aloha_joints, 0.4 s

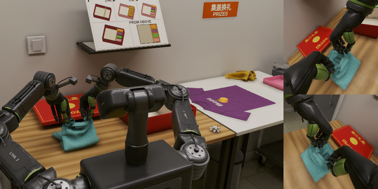R joints 109 26 -89 75 104 -74 29, 549 -51 108, -26 13 -96, 87 45 -18, 1, tips 16 44 121, 21 59 124, 4 60 124, -12 57 122, -28 58 109. L joints 102 25 -77 75 95 -81 31, 549 42 112, -26 -14 -96, -88 45 17, 0, tips 16 -43 123, 22 -57 126, 4 -54 124, -13 -51 122, -27 -52 110. Torso joints 242. Base. Camera -659 384 731, 80 -46 -37, -49 -87 4
[1.787, 0.430, -1.337, 1.305, 1.656, -1.407, 0.542, 0.00, 0.016, -0.043, 0.123, 0.022, -0.057, 0.126, 0.004, -0.054, 0.124, -0.013, -0.051, 0.122, -0.027, -0.052, 0.110, 1.910, 0.462, -1.558, 1.308, 1.824, -1.290, 0.500, 0.01, 0.016, 0.044, 0.121, 0.021, 0.059, 0.124, 0.004, 0.060, 0.124, -0.012, 0.057, 0.122, -0.028, 0.058, 0.109, 0.242, 0.000, 0.000, 0.000]

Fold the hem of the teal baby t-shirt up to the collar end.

[1.762, 0.356, -1.338, 1.120, 1.670, -1.413, 0.430, 0.00, 0.017, -0.054, 0.118, 0.021, -0.047, 0.122, 0.004, -0.051, 0.123, -0.013, -0.051, 0.122, -0.027, -0.052, 0.110, 1.881, 0.384, -1.580, 1.131, 1.855, -1.295, 0.397, 0.00, 0.017, 0.050, 0.119, 0.020, 0.053, 0.122, 0.004, 0.058, 0.123, -0.012, 0.056, 0.122, -0.028, 0.058, 0.109, 0.242, 0.000, 0.000, 0.000]
